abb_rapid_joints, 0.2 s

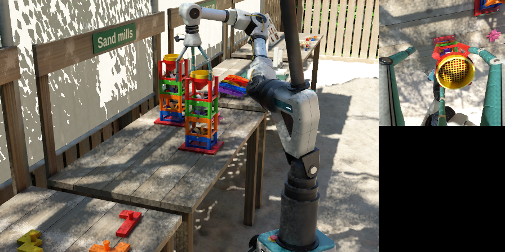R joints 52 136 -24 107 -50 102 -9, 289 -466 355, -4 0 -100, -100 -7 4, 155, tips 0 -83 199, 72 43 198, -72 43 199. Torso joints 172. Base. Camera 1251 1479 903, -41 -85 -34, -90 44 0
MoveAbsJ [52.3,136.0,-23.7,106.7,-49.7,101.9,-8.5], vmax, fine, tool0;
g_MoveTo 154.8;
Set_thumb [0.0,-83.5,199.2];
Set_index [72.0,42.9,198.2];
Set_middle [-72.3,43.0,198.6];
Set_torso [172.2];
Set_base [0.0,0.0,0.0];

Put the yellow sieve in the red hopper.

MoveAbsJ [54.7,136.5,-23.9,107.2,-49.4,101.6,-8.5], vmax, fine, tool0;
g_MoveTo 154.1;
Set_thumb [0.0,-83.7,199.2];
Set_index [71.9,40.7,200.0];
Set_middle [-72.0,41.2,199.7];
Set_base [-0.1,-0.3,0.0];
